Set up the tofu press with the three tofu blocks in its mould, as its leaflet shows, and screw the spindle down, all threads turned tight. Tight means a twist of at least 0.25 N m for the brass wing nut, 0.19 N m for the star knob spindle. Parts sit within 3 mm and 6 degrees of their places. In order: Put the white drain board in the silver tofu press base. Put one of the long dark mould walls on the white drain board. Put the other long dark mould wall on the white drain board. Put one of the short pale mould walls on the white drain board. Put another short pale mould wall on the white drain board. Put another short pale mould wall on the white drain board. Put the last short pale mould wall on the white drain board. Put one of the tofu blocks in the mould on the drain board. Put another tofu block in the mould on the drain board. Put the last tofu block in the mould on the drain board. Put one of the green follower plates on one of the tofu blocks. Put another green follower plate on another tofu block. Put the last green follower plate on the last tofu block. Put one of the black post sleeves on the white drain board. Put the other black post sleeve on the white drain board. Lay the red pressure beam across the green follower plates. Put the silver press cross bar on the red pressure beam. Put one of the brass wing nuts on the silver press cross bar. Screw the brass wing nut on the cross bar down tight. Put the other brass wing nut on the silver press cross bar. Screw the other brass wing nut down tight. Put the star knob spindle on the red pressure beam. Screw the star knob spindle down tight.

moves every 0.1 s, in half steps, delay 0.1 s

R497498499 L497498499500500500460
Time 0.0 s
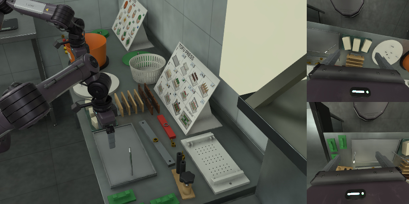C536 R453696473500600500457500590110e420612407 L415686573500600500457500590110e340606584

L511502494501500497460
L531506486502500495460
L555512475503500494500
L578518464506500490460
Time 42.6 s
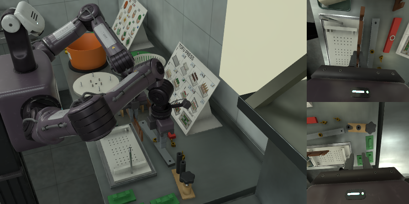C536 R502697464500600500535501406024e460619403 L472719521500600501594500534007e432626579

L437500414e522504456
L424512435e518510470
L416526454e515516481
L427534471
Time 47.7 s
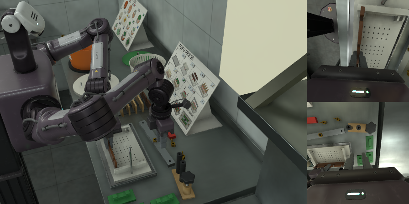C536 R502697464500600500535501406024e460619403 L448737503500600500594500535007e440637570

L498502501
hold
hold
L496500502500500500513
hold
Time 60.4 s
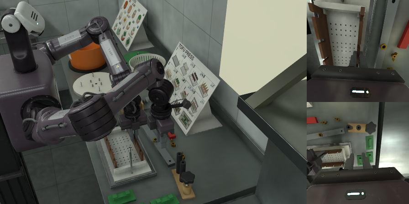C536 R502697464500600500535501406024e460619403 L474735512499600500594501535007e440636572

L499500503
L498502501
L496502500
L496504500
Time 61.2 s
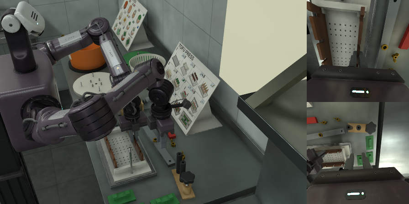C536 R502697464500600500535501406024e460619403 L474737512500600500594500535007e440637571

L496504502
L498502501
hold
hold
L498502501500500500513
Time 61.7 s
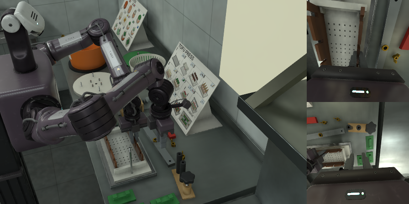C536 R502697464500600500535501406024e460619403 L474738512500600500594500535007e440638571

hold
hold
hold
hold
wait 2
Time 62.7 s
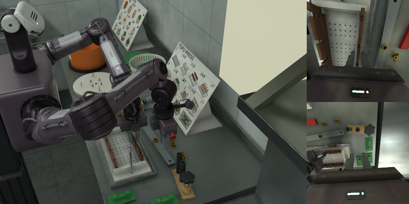C536 R508697462500600501535501406024e461618406 L474734512500600500594500535020e439636572

R590498481 L496448518500500500504e484470513
R582498483 L496460543e477470529
R563496486 L494476569
R533496494 L494490594
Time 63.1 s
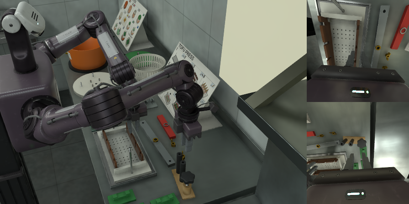C536 R527697458499600501535501406024e467618414 L474726521500600500594500535020e434630579

L495502608
L495504612
L495504612500502500500e455498559
R497498499 L494506610e453496553
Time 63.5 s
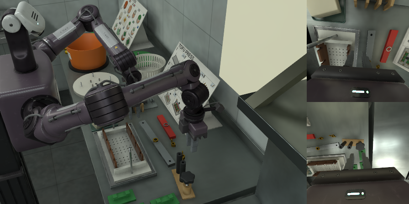C536 R528696458500600500535501406024e467618415 L473727546500600500594500534024e424630595

L494506610
L495504612
L496504614
L495506612e460504531
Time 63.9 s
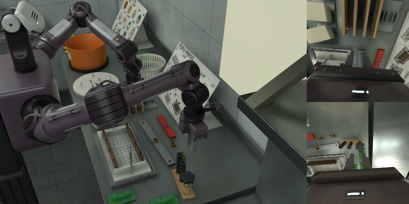C536 R528697458500600500535501406024e467618415 L473728571500600500594500534024e413631606

L494506610
L496502609
L496504609e473524526
L496510593
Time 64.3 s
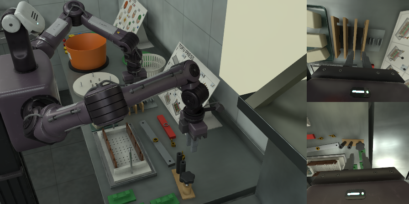C536 R528696458500600500535501406024e467618415 L472729595500600500594500534024e404633613

L497516570
L497518540
L497516515
L499508503
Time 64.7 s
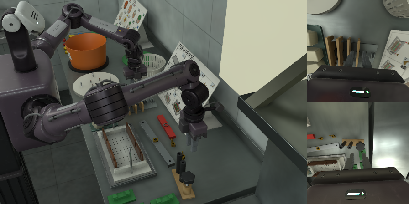C536 R528696458500600500535500406024e467618415 L472733606500600500594500534024e403636614

hold
hold
hold
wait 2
L498498496
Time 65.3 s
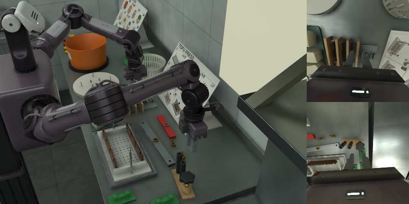C536 R528696458500600500535500406024e467618415 L472734606500600500594500534024e403636614

hold
hold
hold
L498504496
L498512496e507514501
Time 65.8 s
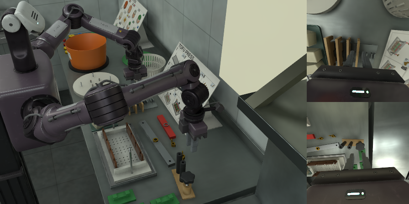C536 R528696458500600500535500406024e467618415 L472734605500600500594500534024e403636614

L498520496e508522502
L496524497e508522502
L498524496e510520501
L497524499
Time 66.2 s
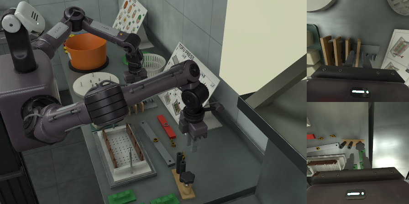C536 R528696458500600500535500406024e467618415 L472739605500600500594500534024e404641615

L497520499
L497514499
hold
hold
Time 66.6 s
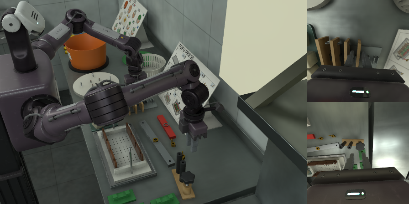C536 R528696458500600500535500406024e467618415 L472743605500600500594500534024e405643615

L500498500500500500476
hold
L497498499
hold
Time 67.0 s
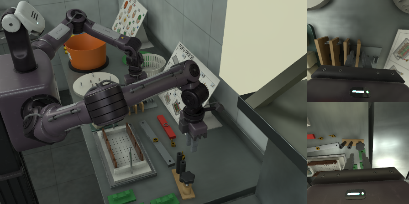C536 R528696458500600500535500406024e467618415 L473743605500600500594500534024e405643615

hold
hold
hold
hold
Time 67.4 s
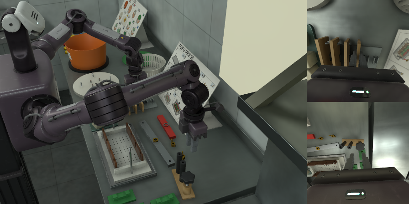C536 R528696458500600500535500406024e467618415 L472743605500600500594500534006e405643615

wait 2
L497482499
L498462496
L497446490500504500500
L497440479500508500500
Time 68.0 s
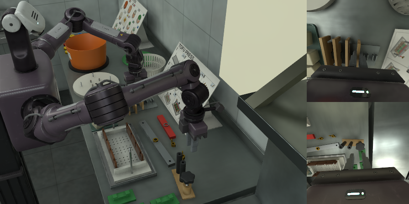C536 R528696458500600500535500406024e467618415 L472735604500600500595500533006e403640615

L500440454500518500500
L502444428500528500500e516466480
L501448410500534500500e524464473
L503450401500538500500
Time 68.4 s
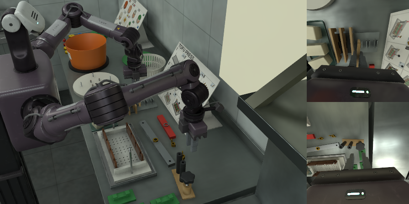C536 R528696458500600500535500406024e467618415 L473723590500600500599500514006e405633612

L505452395500540500500
L504458393498540501500e538456452
L501472393498542501500e539456447
L502484390500542500500e545472448
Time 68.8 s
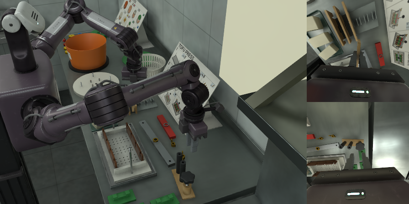C536 R528696458500600500535500406024e467618415 L474714566500600500598500482006e412624603

L503492389499542498500e548486446
L503496389497544499500e551492443
L502498387498544501500e552494436
L502500387500544500500e550494429
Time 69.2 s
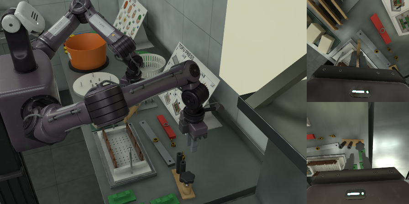C536 R528697458500600500535500406024e467618415 L475713541500600500587500451006e423621590

L502502387499544498500e548498424
L503504389499544498500e543500420
L502508390500544500500e540504415
L502512390498542501500e535506410
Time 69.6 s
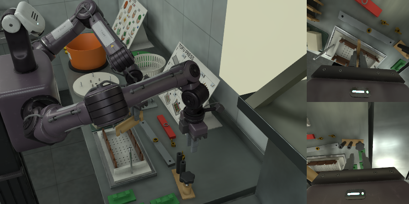C536 R528697458500600500535501406024e467618415 L476715516500600501565501424006e432620571

L503514392497542499500e532516412
L503514396499540498500e527520412
L501516418499532498500
L500516441499524498500
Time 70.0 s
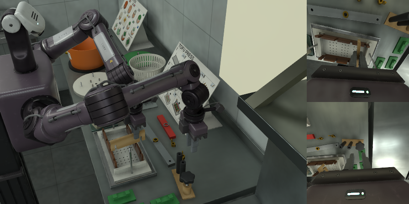C536 R528697458500600500535501406024e467618415 L477719493500600500540500408006e438623553

L499518469499514498500
L497518490
L498516501
L497512504
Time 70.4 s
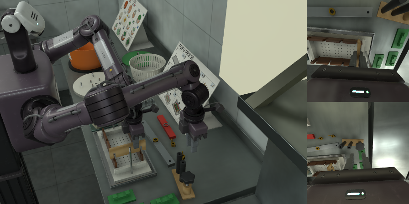C536 R528697458500600500535501406024e467618415 L477723489500600500534500406006e439626548

hold
hold
hold
hold
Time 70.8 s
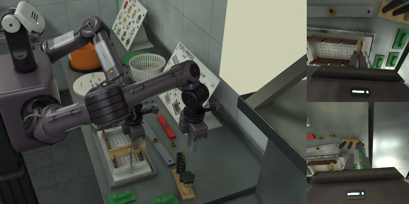C536 R528697458500600500535501406024e467618415 L477724489500600500534500406006e439626549

hold
hold
L497500504
hold
hold
L496498502
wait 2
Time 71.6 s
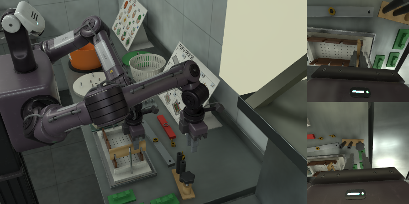C536 R528697458500600500535501406024e467618415 L477724489500600500535500406006e439626549

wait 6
L494500501
L494502501
L494506501
L496508502
L496508502
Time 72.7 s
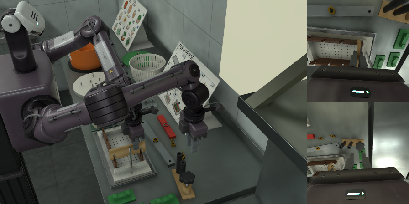C536 R528697458500600500535501406024e467618415 L477725489500600500534500406006e439627549

L496508502
L496510502
L498510501
L498510501
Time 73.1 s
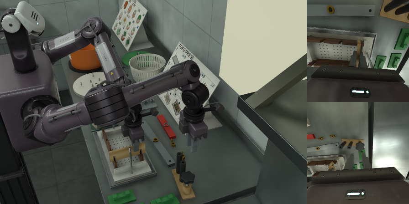C536 R528697458500600500535501406024e467618415 L477727489500600500534500406006e440628549

L496508502
L496508502
L496508502
L498508501
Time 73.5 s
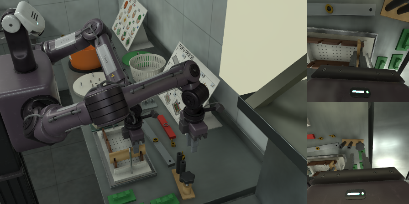C536 R528697458500600500535501406024e467618415 L477730489500600500534500406006e441629549

L498510501
L496510500
L496508500
L498508501
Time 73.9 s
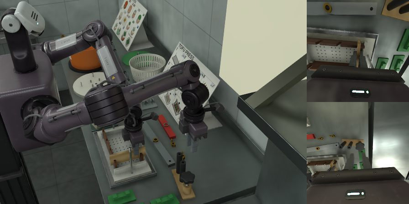C536 R528697458500600500535501406024e467618415 L477732489500600500535500406006e441631548

L498508501
L496508502
L496508502
L496510502
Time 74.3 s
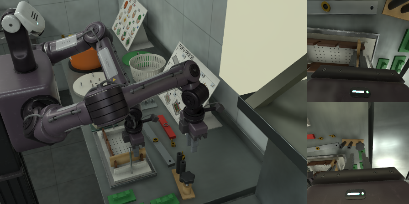C536 R528697458500600500535501406024e467618415 L477734489500600500534500406006e442632548

L498510501
L498508501
L496508502
L496508502
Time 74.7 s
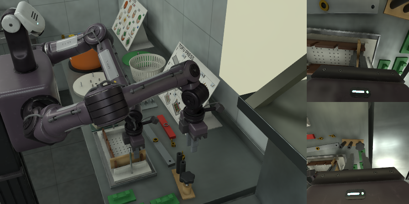C536 R528697458500600500535501406024e467618415 L477737489500600500535500406006e442634548

L496506500
hold
L496500502
hold
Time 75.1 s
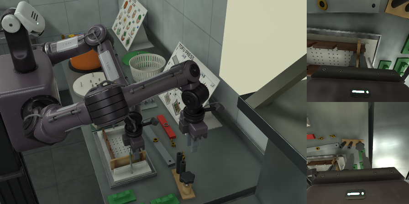C536 R528697458500600500535501406024e467618415 L477738489500600500535500406006e442634548

hold
L498500501500500500513
hold
hold
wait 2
